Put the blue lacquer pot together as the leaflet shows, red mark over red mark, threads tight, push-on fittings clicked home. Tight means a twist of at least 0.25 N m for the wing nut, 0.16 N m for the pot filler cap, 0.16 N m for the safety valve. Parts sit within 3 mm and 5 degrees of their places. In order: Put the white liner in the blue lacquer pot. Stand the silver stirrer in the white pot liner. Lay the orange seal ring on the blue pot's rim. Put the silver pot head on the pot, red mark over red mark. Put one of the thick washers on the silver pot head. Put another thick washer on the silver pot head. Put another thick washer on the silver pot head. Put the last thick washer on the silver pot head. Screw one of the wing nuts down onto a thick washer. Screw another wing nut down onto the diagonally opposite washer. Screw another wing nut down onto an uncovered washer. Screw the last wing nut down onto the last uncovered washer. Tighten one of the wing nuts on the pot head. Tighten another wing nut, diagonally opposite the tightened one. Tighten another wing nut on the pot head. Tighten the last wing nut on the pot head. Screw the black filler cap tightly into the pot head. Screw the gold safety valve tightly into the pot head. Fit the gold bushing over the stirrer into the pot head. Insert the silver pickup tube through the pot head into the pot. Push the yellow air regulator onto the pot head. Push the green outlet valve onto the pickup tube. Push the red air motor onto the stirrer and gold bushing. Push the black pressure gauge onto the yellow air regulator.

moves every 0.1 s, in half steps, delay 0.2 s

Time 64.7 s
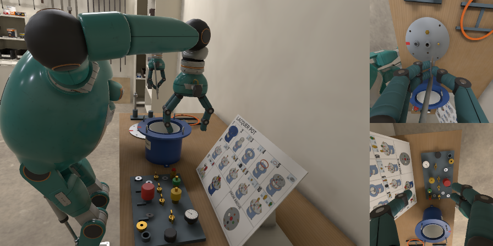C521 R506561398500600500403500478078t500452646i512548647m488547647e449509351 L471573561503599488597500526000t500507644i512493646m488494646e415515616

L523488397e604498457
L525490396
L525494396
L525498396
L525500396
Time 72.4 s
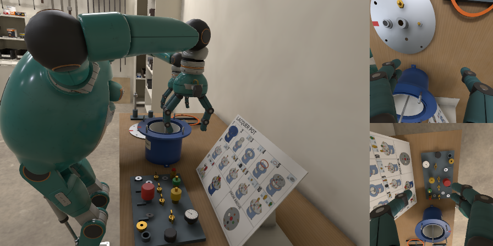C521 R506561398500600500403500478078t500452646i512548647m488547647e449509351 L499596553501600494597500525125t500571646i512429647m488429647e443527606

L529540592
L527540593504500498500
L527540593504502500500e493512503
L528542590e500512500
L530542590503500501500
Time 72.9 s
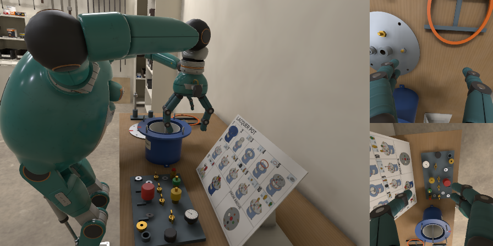C521 R506561398500600500403500478078t500452646i512548647m488547647e449509351 L506607579500600497597500524126t500573646i512428647m488428647e439532609

L526546591504500500500
L530542590
L526548585
L522546567502500499500
L515538548
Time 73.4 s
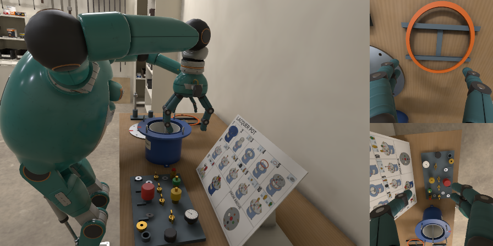C521 R506561398500600500403500478078t500452646i512548647m488547647e449509351 L514619603500600499597500524126t500573646i512428647m488428647e442539607

L507522525
hold
hold
L500500500
hold
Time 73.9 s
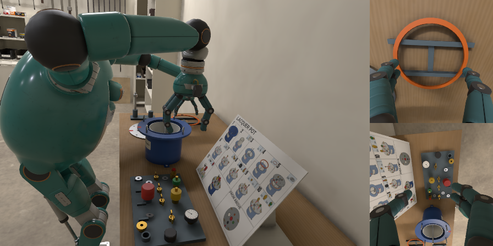C521 R506561398500600500403500478078t500452646i512548647m488547647e449509351 L516624610500600499597500524126t500573646i512428647m488428647e445543605

L500508500503502501500
L499518498
L499532498
L500540500
L500538500
L501526497t500504499i500495499m500496499
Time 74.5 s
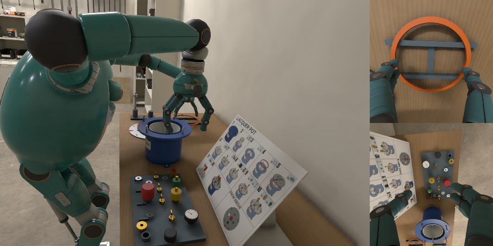C521 R506561398500600500403500478078t500452646i512548647m488547647e449509351 L516629610500600501597500523126t500573646i512428647m488428647e446546604

L500512500t500509496i500491496m500491496
hold
L500500500
Lt500505497i500496498m500495497
Lt500506496i500496498m500494497
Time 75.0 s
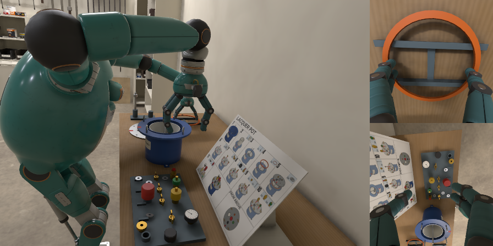C521 R506561398500600500403500478078t500452646i512548647m488547647e449509351 L516634610500600501597500523126t500578644i512422644m488423645e446548603

Lt500507496i500495498m500494497
Lt500507496i500494498m500493497
Lt500508496i500494497m500492496
Lt500509495
Lt500510495i500493496m500491496
Lt500511494i500493496m500491495
Li500492496m500490495
Lt500510494i500492495m500489494
Lt500509495i500491495
Lt500509496m500488494
Lt500509497i500491496m500488494
Lt500508497i500491496
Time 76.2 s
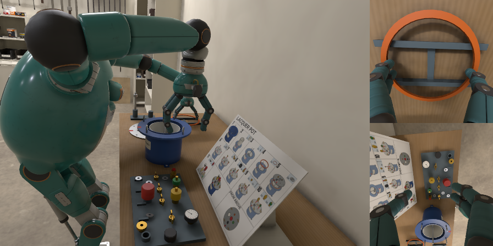C521 R506561398500600500403500478078t500452646i512548647m488547647e449509351 L516634610500600501597500523126t500577642i512421643m488421644e446548603

Lm500488494
Lt500509496
Lm500489493
L498498501
L498480501m500489493
L499458498
L499434487i500493496
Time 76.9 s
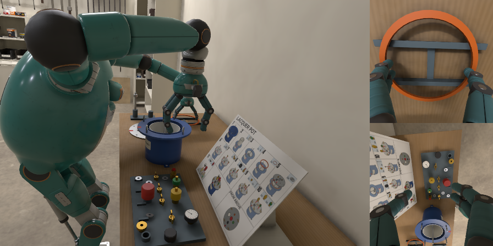C521 R506561398500600500403500478078t500452646i512548647m488547647e449509351 L515633610500600501597500523126t500575644i512419642m488419642e446547603

L494420472t500511495
L489418452
L483426435t500512495
L480434421i500494497m500490495
L479440415t500513494
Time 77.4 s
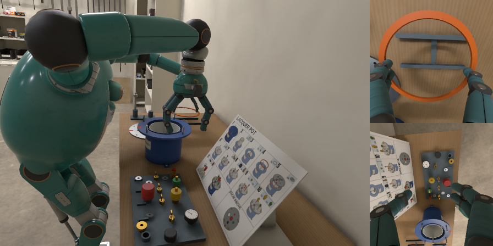C521 R506561398500600500403500478078t500452646i512548647m488547647e449509351 L514614602500600501597500523126t500574644i512418642m488419642e441536608

L478446413e499464498
L477450411t500514493i500494497
L478454409
L477458407t500515492
L477458407i500494496
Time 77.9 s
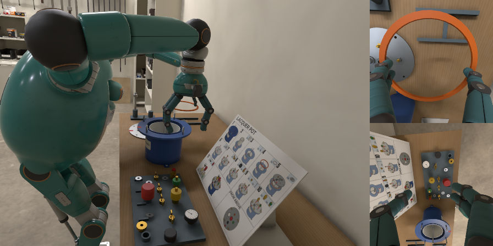C521 R506561398500600500403500478078t500452646i512548647m488547647e449509351 L508599578500600501597499523126t500575645i512419643m488419643e441528607

L476460405t500515492
L476462405t500515492
L476464405t500515492m500487493
L476466405
L476468403i500492496e540478462
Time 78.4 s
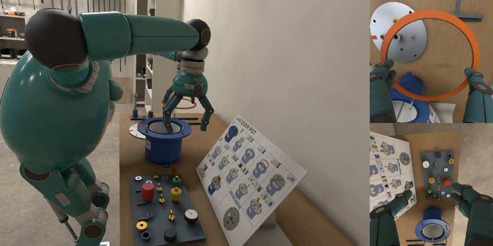C521 R506561398500600500403500478078t500452646i512548647m488547647e449509351 L502588553500600501597500523126t500576644i512420643m488421644e448524602

L476470403m500486492
L475472402m500485492
L475474402i500491496
L475478402t500515492m500485491
L477482401m500485491
